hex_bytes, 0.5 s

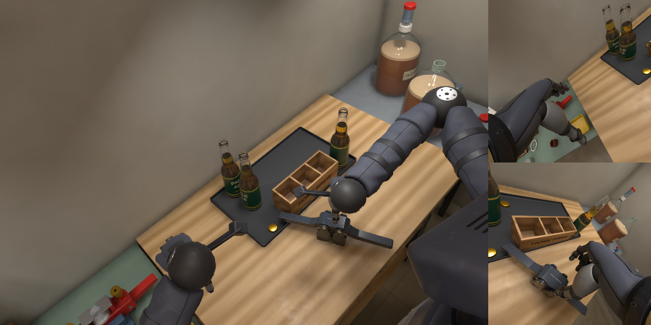R 144 806 538, 0 100 0, 20 0 98, 42, tips 15 8 125, 15 86 126, 6 44 74, -10 40 66, -21 39 59. L -198 686 331, 0 100 0, 61 0 -79, 96, tips 15 12 123, 21 -106 124, 4 -106 125, -13 -107 122, -28 -104 102. Camera 944, -10 74 67, 99 13 0

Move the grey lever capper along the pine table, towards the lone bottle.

8147899357EF7FE9D88CD800800800800800800800800800800800800800800800800800800800800800000800800800800800800800800800800800800800800800
